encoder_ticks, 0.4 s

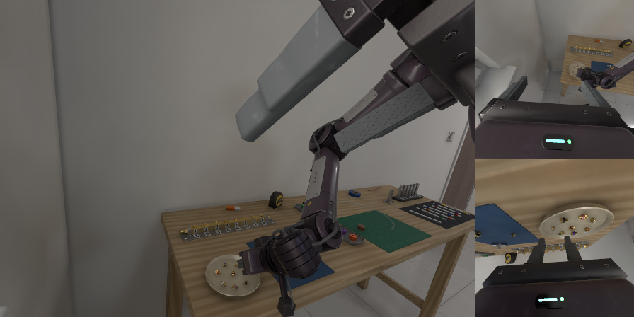R joints 20 37 -73 86 34 -101 111, 394 -317 42, 8 -73 -68, 99 10 0, 38. L joints 65 40 -54 114 -67 -10 -102, 495 -23 414, 30 -68 -67, -94 -32 -9, 110. Torso joints 902. Camera 601 123 425, -30 -93 -23, -95 28 11
2279,2471,1220,3028,2433,904,3308,38,2782,2498,1434,3347,1290,1932,887,110,902

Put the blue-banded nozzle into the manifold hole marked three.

2288,2467,1203,3017,2431,901,3318,16,2782,2499,1435,3346,1291,1933,886,110,902
